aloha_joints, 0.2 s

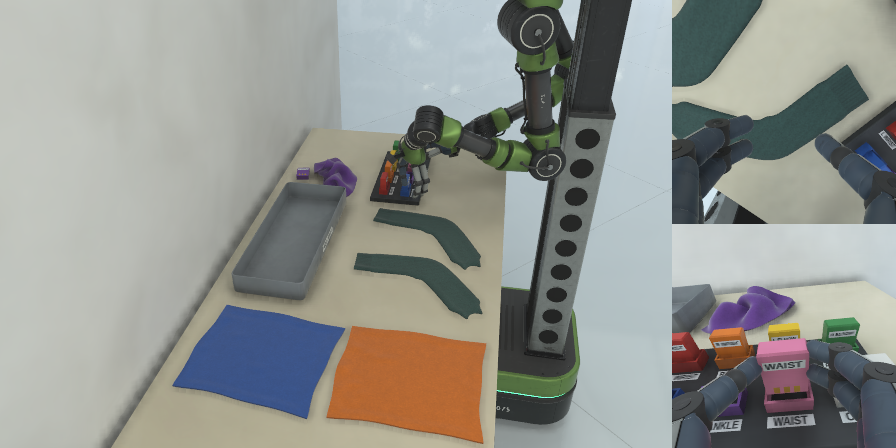R joints -28 -41 111 113 -14 -15, 374 -110 90, 95 -1 -31, -1 -100 0, 36, tips 0 -27 145, 12 27 146, -12 27 147. L joints 19 -19 137 -142 99 -57, 345 243 157, 0 0 -100, 64 -77 0, 53, tips 0 36 145, 12 -35 146, -12 -34 146. Torso joints 679. Base. Camera 151 1810 1080, 22 -80 -55, -97 -23 -4
[0.339, -0.336, 2.392, -2.483, 1.730, -0.996, 0.42, 0.000, 0.036, 0.145, 0.012, -0.035, 0.146, -0.012, -0.034, 0.146, -0.482, -0.713, 1.935, 1.973, -0.245, -0.264, 0.29, 0.000, -0.027, 0.145, 0.012, 0.027, 0.146, -0.012, 0.027, 0.147, 0.679, 0.000, 0.000, 0.000]

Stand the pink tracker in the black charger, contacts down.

[0.339, -0.336, 2.392, -2.483, 1.730, -0.996, 0.43, 0.000, 0.036, 0.145, 0.012, -0.036, 0.146, -0.012, -0.035, 0.146, -0.484, -0.704, 1.910, 2.036, -0.249, -0.326, 0.17, 0.000, -0.010, 0.141, 0.012, 0.012, 0.142, -0.012, 0.012, 0.143, 0.679, 0.000, 0.000, 0.000]
